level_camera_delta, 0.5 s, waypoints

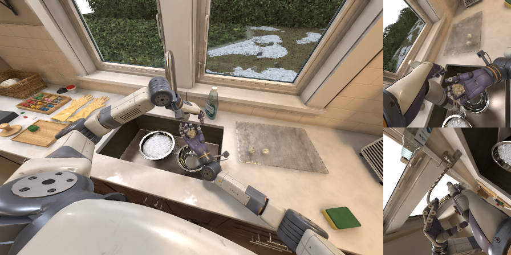R 13 420 401, -22 -88 41, -42 47 77, 29, tips 56 104 74, 27 143 97, 4 153 102, -17 142 102, -40 123 85. L 1 421 393, 0 100 0, -88 0 -48, 93, tips 16 6 125, 21 -100 126, 4 -102 125, -13 -102 122, -28 -102 103. Base. Head 22 48. Camera 1548, 0 74 67, 100 0 0

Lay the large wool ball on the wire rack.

R500500500500500500501t500500500i500500500m500500500r500503496l500500500 L499515498500500500460t499479500i500522500m500523500r500523500l500518506 B500500500
